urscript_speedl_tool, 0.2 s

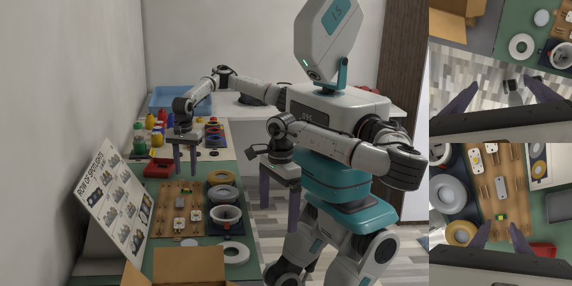R -119 686 1503, 2 100 -1, -95 2 31, 52. L 165 609 1037, 0 100 0, -43 0 90, 128. Base. Camera 778, 0 36 93, 100 1 0

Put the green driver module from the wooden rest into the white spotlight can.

speedl(in_tool([0.016, -0.014, 0.128, 0.00, 0.00, 0.00]), a=5) # right
rq_move(152) # right
speedl(in_tool([0.000, 0.000, 0.000, 0.00, 0.00, 0.00]), a=5) # left
rq_move(0) # left
set_base([0.000, 0.000, 0.00])
